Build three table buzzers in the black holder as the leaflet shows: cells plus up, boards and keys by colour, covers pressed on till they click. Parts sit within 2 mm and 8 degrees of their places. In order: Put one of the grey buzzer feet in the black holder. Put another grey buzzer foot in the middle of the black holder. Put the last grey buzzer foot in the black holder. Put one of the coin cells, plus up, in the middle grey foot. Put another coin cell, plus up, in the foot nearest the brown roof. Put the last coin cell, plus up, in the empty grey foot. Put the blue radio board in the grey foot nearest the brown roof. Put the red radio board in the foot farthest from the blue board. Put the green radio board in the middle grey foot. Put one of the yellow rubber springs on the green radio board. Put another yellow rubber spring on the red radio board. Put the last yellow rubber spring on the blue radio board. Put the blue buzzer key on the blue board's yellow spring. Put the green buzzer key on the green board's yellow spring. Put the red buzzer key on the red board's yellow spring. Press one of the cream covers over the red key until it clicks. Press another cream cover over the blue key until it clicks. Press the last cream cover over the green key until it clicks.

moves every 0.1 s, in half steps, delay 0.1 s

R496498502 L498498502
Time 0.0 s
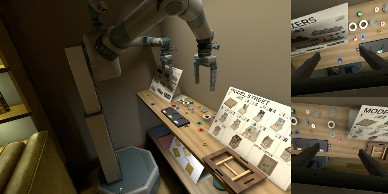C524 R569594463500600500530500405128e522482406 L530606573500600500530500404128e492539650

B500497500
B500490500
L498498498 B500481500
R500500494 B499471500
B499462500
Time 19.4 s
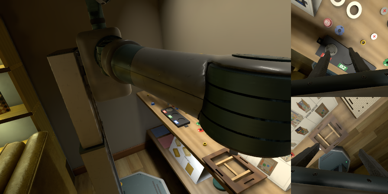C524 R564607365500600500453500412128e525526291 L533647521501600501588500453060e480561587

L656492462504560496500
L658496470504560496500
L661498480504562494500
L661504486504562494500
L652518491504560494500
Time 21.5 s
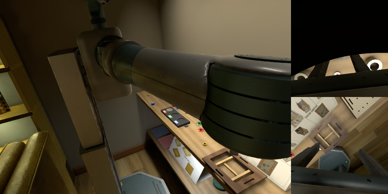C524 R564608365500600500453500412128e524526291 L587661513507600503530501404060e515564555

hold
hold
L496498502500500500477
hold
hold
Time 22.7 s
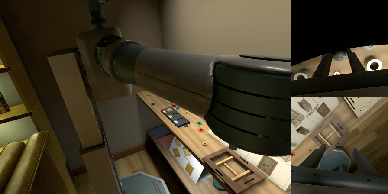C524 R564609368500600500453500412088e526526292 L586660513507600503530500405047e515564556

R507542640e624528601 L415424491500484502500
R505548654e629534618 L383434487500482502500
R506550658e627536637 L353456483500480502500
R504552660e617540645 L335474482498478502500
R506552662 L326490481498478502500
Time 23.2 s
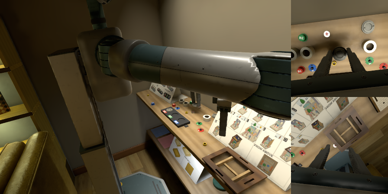C524 R566618395499600499453499412061e549531311 L568647511508600503540500409047e508558568

R508550664 L326506479498478502500
R506552664 L336524480500480502500
R508552664 L357540483500482502500
R508552662502492496500e554546663 L397548486500486502500
R510550662500482494500e544540666 L437548492
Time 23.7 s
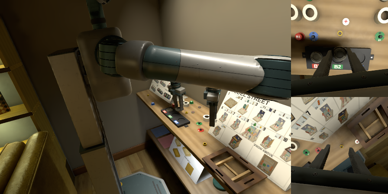C524 R568629428499600499454499411061e567541342 L536650507507600504553500415047e494563577

R510550660500468492500e532536670 L470534496
R514550659499456490500e522532671
R520550659499448490500 L496506498
R530548656499444488500
R545542652499442488500
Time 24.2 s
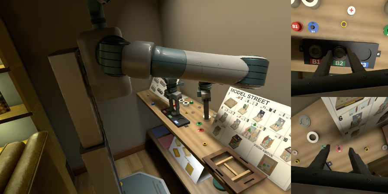C524 R571639460504600498477499403061e574548376 L531656506506600504555500417047e491568577

R561536639501440486500 L498498498
R581528615501440488500e485504613
R600520592503440488500
R614524569503442488500
R613534553505446488500
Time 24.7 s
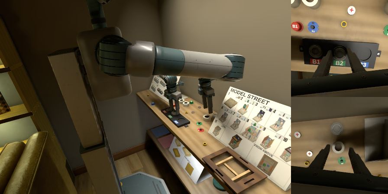C524 R584646485511599501517499401061e572551402 L531656507506600504555500416047e491568577

R590544535503454488500
R559544518503466490500
R530532506
R514518497502490496500
hold
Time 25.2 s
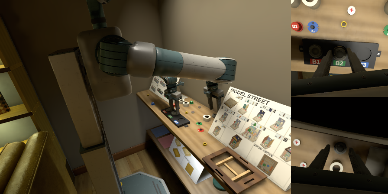C524 R598654492515599506541499409061e568555410 L531656506506600504555500416047e491568577

hold
hold
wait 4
R500496494 L500498496
hold
hold
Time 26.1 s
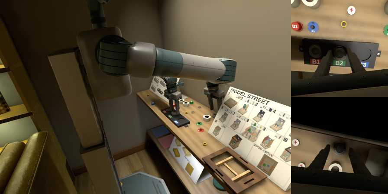C524 R599655491516598507542500409061e568556410 L531656506506600504555500416047e491568577

hold
hold
R500514496502500500500 L498504498500498500500
R500528496e492516506 L498508498
R500540496 L498514498502498500500
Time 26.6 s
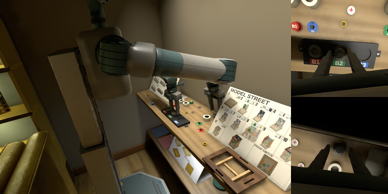C524 R599656491516598507542500409061e568556409 L531657506506600504555500417047e491568577

R498540498 L498518498
R498530496 L498516498
R498518498 L498512498
hold
hold
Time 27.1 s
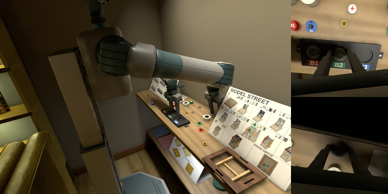C524 R599662491516598508542500409061e567560411 L531660506506600505556501417047e491570576

hold
R498500498500500500476
hold
R498498498
hold
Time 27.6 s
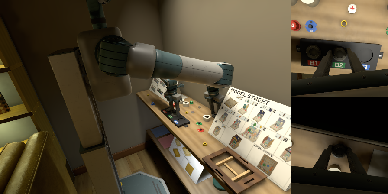C524 R599662491516598508542500409048e566560411 L531660506506600505556500417047e491570576

hold
hold
L498500498500500500516
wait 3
L500490498
L500474498
L506450504500500498500
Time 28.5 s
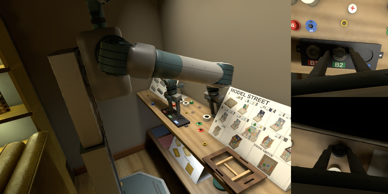C524 R599662491516598508542500409048e566560411 L531660506506600504556500417063e491570576

L515428511
R498486496 L534414530500500498473
R496466496 L559406552500500500500
R484440495500502500500 L581408575e508418532
R459416492 L595412586
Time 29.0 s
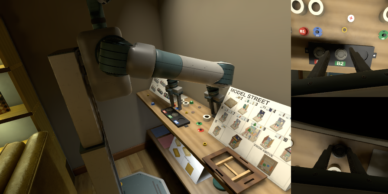C524 R599661490516598508542500409048e567559410 L536647510507600504556500417063e491562580

R423414487500504500500e526446466 L600418592
R385430481500506500500e520456467 L600426592
R352454475498508500500e512474473 L589436581
R330476474498508502500e503498486 L568452562
R318490477498508502500e496514502 L544468539
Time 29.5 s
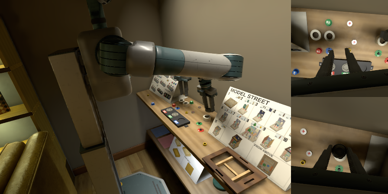C524 R584647489517598507539500408048e571551404 L555631528506600504556500417036e492548585

R315496481498508502500e489526519 L523482521
R321508489500508502500e482536533
R337524496
R374542500500504502500
R420556501 L500498498
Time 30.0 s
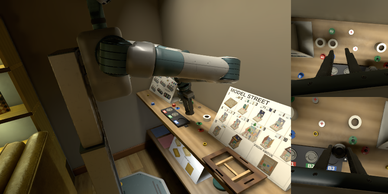C524 R549647486517598506534500406048e569555407 L561628534506600504556500417036e493545585

R458550501
R484532499500502500500
hold
hold
hold
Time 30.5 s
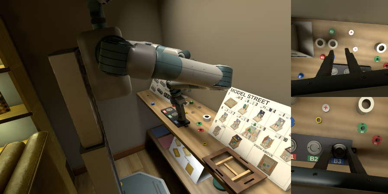C524 R539655486516598506533500406048e565563410 L561628534506600504556500417036e493545585

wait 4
R498500498
hold
hold
R500504500
R498508500502498500500
R498514498
R498518498
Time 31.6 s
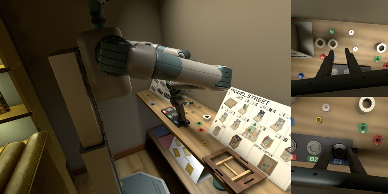C524 R539656486516598506533500406048e565564411 L561628534506600504556500417036e493545585

R500516498
R500512498
hold
hold
hold
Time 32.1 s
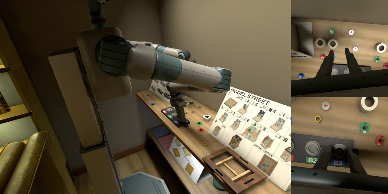C524 R539659486517598506534500406048e564566410 L561628534506600504556500417036e493545585

R498500498500500500516
hold
hold
hold
R500490496
R500470496e510476501
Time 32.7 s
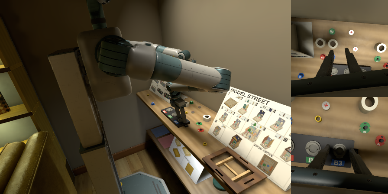C524 R539659486517598506534500406064e564566411 L561628534506600504556500417036e493545585

R494444494500496500507 L499504490
R481420491500488500500 L501516476500496502500
R473424478498472502500 L505540452498494504500
R471446454496452504500 L511568423496492504500
R485474419494434506500e532448434 L516594403496490506500
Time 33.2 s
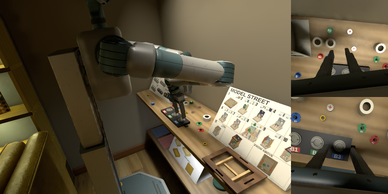C524 R536648485516599507542500409071e567559410 L561631530505600503557500418036e495547583

R509490379494422508500e537440390 L518612395494488506500
R533496350493414508500e539428355 L514610409496490506500
R548498333493412508500e532418342 L508594437496490504500
R556498328490410507500e522414340 L504566464
R560498328490410507500e511408347 L499536484
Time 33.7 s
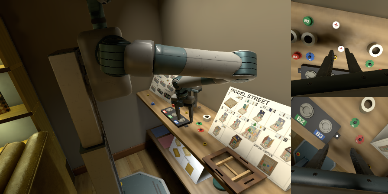C524 R541646459506599509583500445071e574547389 L565652513500600501563501422036e505560570

R564498328490410505500e499408358
R566502328490410503500
R566510330488410501500e480440369
R564520336488414499500e463488356
R553532358490424499500e456524366
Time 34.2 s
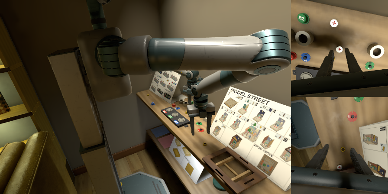C524 R554647426500600504600500503071e574530360 L565655512500600500564500423036e505563568

R540540395492442498500e460544400
R522538437494460498500e472544442
R510524469e484532471
Re493518490
hold
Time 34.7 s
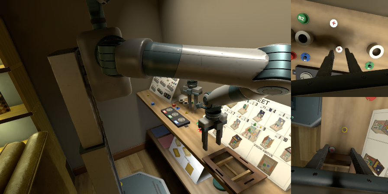C524 R561654409500600500593500536071e567536341 L565655511500600500564500423036e505563568

hold
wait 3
L498498502
R496500502
hold
L498498502
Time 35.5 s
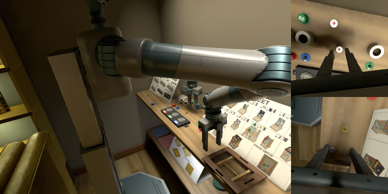C524 R561654409500600500593500536071e567537340 L565655512500600500564500423036e505563568

hold
hold
L496514500
L496528500
L496540500
L496540500498500500500
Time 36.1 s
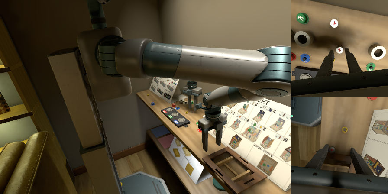C524 R561654409500600500593500536071e567537340 L565658512500600500564500423036e505564567

L498532500
L498520500
hold
hold
hold
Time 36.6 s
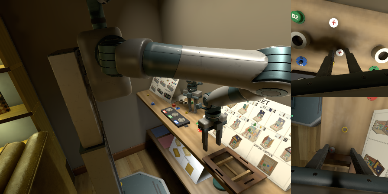C524 R561654409500600500593500536071e567537340 L564663512500600500564500423036e505567566

L498498498500500500477
hold
hold
L498498500
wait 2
L496478500500496500500
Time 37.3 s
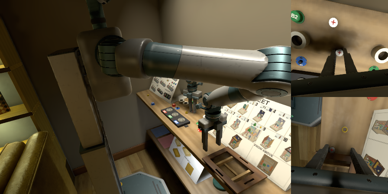C524 R561654409500600500593500536071e567537340 L564663512500600500564500423023e505567566

L492454500500488500500
L474422496500462500500
L445406491500436500500
L403414484500414500500
L364440478500404500500
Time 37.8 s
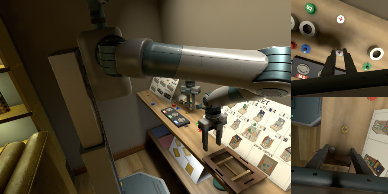C524 R561654409500600500593500536071e567537340 L560652511501600500579499439023e503563570

L342474474500400502500
L344502473500402502500
L379526479500424502500
L423538487500450502500
R500498500 L461532492
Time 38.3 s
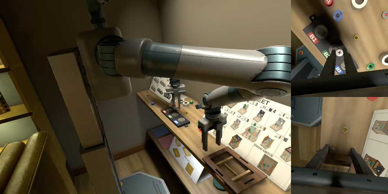C524 R561654409500600500593500536071e567537340 L533649506501600500600499496023e490569578

hold
hold
hold
hold
hold
hold
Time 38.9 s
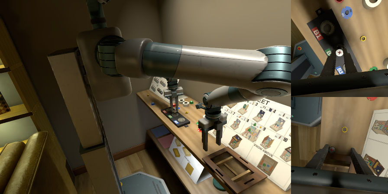C524 R561654409500600500593500536071e567537340 L530652506500600500600500504023e487572577

L498506500
L498514500498500498500
L498524500
L498528500
L500524500
L500518500
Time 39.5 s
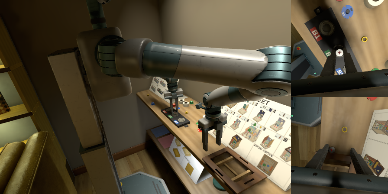C524 R561654409500600500593500536071e567537340 L530656506500600499600500504023e486574577

L498510500
hold
hold
hold
hold
R498514496e494522492
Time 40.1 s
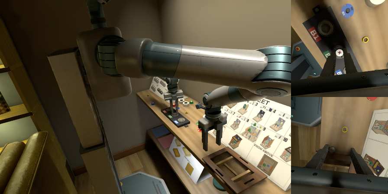C524 R561654409500600500593500536071e567537340 L530658506501600499600499504023e485575577

R500528492e487538485
R501532484
R505522480
R508510473
R510504467
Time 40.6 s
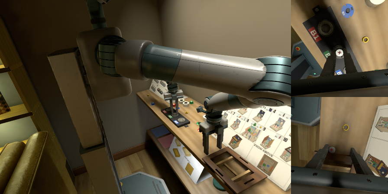C524 R562659407500600500593500536071e565542338 L530658506501600499600499504023e485575577

R508500471
hold
R498494498
R494488508
R495488510
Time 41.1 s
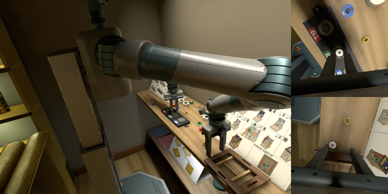C524 R563659403500600500593500536071e563541334 L530658506501600499600499504023e485575577

hold
hold
hold
hold
R498498502 L498498500500500500516
hold
